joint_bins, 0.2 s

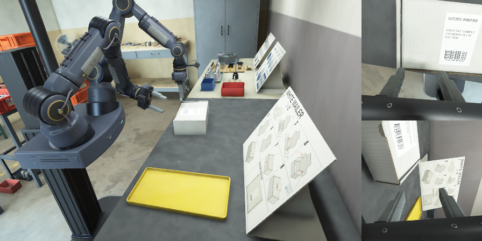R joints -62 72 11 102 90 -89 -120, 376 110 156, 89 -33 -33, 34 -3 94, 60. L joints -10 30 -19 102 -14 47 -2, 460 261 151, 0 -1 -100, -8 -100 1, 60. Torso joints 573. Base. Camera 582 -805 541, -12 88 -46, 99 9 -9

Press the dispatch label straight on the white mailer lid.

128 128 128 128 128 128 128 140 141 118 127 121 129 139 110 139 128 128 128 128
